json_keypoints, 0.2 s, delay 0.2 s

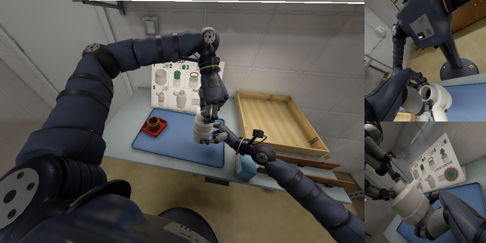R 435 104 122, -41 88 -24, 91 42 0, 61, tips 16 8 125, 24 84 125, 6 84 125, -10 42 56, -22 42 50. L 435 109 233, -1 0 -100, 76 65 -1, 34, tips 15 -22 124, 23 -71 125, 6 -71 125, -10 -43 56, -22 -42 51. Camera 121 37 534, 60 31 -74, 46 -89 0
{"right": {"points": [484.2, -2.1, 150.2, 398.4, 86.5, 121.6, 471.6, 120.6, 121.5], "thumb": [15.9, 8.1, 124.7], "index": [23.7, 83.8, 125.1], "middle": [5.8, 83.8, 125.4], "ring": [-10.0, 42.4, 56.0], "little": [-21.7, 41.7, 50.4]}, "left": {"points": [435.8, 108.7, 352.5, 455.2, 126.2, 232.3, 414.2, 91.2, 232.7], "thumb": [15.4, -22.0, 124.4], "index": [23.5, -70.6, 125.1], "middle": [5.9, -71.3, 125.5], "ring": [-10.5, -43.0, 55.8], "little": [-21.9, -41.6, 50.6]}}

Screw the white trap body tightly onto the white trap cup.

{"right": {"points": [483.4, -2.2, 150.8, 404.1, 89.3, 122.1, 463.8, 117.4, 122.2], "thumb": [16.8, 43.3, 118.3], "index": [22.3, 64.8, 122.9], "middle": [5.5, 67.0, 122.3], "ring": [-10.3, 41.8, 56.4], "little": [-21.3, 41.8, 50.3]}, "left": {"points": [436.7, 107.2, 353.4, 453.7, 111.8, 233.1, 414.4, 104.4, 233.9], "thumb": [14.7, -25.0, 123.9], "index": [23.5, -69.6, 125.0], "middle": [5.9, -69.9, 125.0], "ring": [-10.2, -42.6, 55.8], "little": [-21.1, -41.6, 51.2]}}
